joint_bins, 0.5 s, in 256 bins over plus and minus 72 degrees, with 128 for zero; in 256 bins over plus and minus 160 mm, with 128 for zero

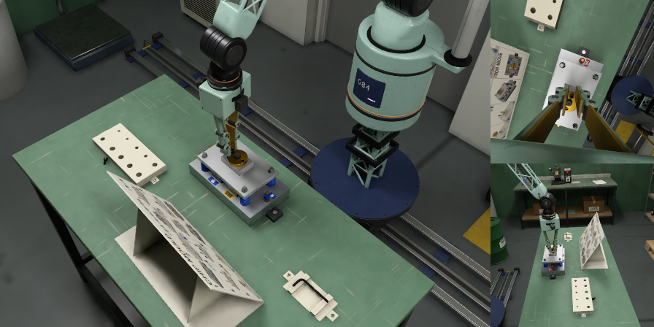R joints 3 38 108 0 34 76, 763 -36 153, 0 0 -100, -98 -20 0, 17. Torso joints 167. Base. Camera 1390 741 1198, -44 -50 -75, -74 67 -1

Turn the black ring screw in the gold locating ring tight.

128 129 127 128 129 78 1 128 128 128 128
